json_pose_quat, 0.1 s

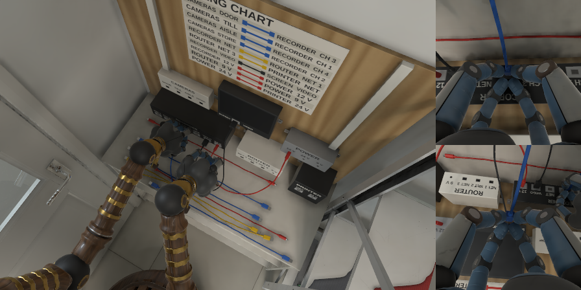R 701 15 241, 69 -2 -73, 46 78 42, 11, tips 0 -18 178, 19 5 178, 1 13 176, -11 -1 176. L 801 206 94, 68 -2 -73, -48 74 -47, 13, tips 0 19 178, 21 -2 179, 0 -13 175, -13 0 175. Base. Camera 409 -166 1264, 33 17 -93, 48 -88 0
{"right": {"position": [0.701, 0.015, 0.241], "rotation": [0.352, 0.310, 0.876, 0.114], "gripper": 0.011, "thumb": [0.000, -0.018, 0.178], "index": [0.019, 0.005, 0.178], "middle": [0.001, 0.013, 0.176], "ring": [-0.011, -0.001, 0.176]}, "left": {"position": [0.801, 0.206, 0.094], "rotation": [0.338, -0.334, 0.869, -0.142], "gripper": 0.013, "thumb": [0.000, 0.019, 0.178], "index": [0.021, -0.002, 0.179], "middle": [0.000, -0.013, 0.175], "ring": [-0.013, 0.000, 0.175]}, "base": [0.000, 0.000, 0.000]}

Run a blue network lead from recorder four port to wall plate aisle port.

{"right": {"position": [0.702, 0.015, 0.241], "gripper": 0.000, "thumb": [0.000, -0.013, 0.176], "index": [0.013, -0.001, 0.175], "middle": [0.000, 0.013, 0.176], "ring": [-0.011, 0.000, 0.176]}, "left": {"position": [0.804, 0.206, 0.094], "gripper": 0.000, "thumb": [0.000, 0.012, 0.175], "index": [0.012, 0.004, 0.175], "middle": [0.000, -0.012, 0.175], "ring": [-0.012, 0.000, 0.175]}}
